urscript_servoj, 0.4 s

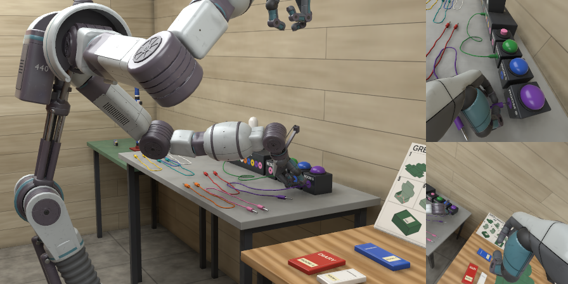R joints 7 82 50 120 88 -99 24, 453 -526 591, 0 0 -100, 100 0 0, 10, tips 24 37 133, 26 80 135, 9 54 93. L joints 55 0 -48 68 0 -88 151, 836 -75 30, 56 -36 -75, 1 -90 43, 0, tips 24 -44 133, 27 -72 135, 9 -56 78. Torso joints 541. Base. Camera -356 -1677 553, 45 88 -17, 89 -46 -1
servoj([0.1302, 1.4274, 0.8684, 2.0887, 1.5389, -1.7243, 0.4132]) # right
rq_move(234) # right
set_thumb([0.024, 0.037, 0.133]) # right
set_index([0.026, 0.080, 0.135]) # right
set_middle([0.009, 0.054, 0.093]) # right
servoj([0.9538, 0.0015, -0.8331, 1.1792, 0.0037, -1.5355, 2.6305]) # left
rq_move(255) # left
set_thumb([0.024, -0.044, 0.133]) # left
set_index([0.027, -0.072, 0.135]) # left
set_middle([0.009, -0.056, 0.078]) # left
set_torso([0.541])
set_base([0.000, 0.000, 0.0000])

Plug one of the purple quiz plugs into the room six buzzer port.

servoj([0.1295, 1.4281, 0.8672, 2.0877, 1.5387, -1.7229, 0.4129]) # right
servoj([0.9632, -0.0048, -0.8294, 1.1562, 0.0053, -1.5240, 2.6258]) # left
set_thumb([0.027, -0.056, 0.128]) # left
set_index([0.029, -0.061, 0.129]) # left
set_middle([0.009, -0.056, 0.080]) # left
